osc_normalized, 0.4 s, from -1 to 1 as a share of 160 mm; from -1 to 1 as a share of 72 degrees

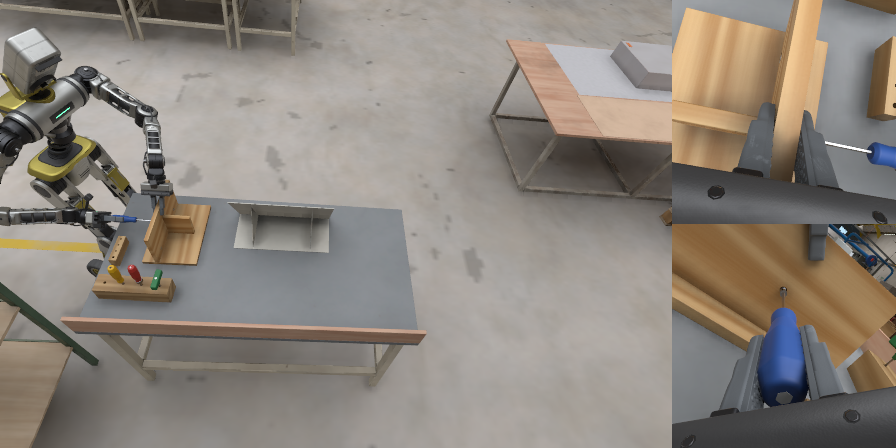R 408 -200 87, 95 30 -1, 20 -61 77, 27. L 566 -151 154, 19 -57 -80, -95 -32 0, 16. Base. Camera 1451 -892 1437, -12 60 -79, 94 31 10

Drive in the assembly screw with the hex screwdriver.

[-0.048, -0.015, 0.002, -0.429, -0.129, 0.004, 1.00, 0.000, 0.000, 0.000, 0.000, 0.000, 0.000, 1.00, 0.000, 0.000, 0.000]
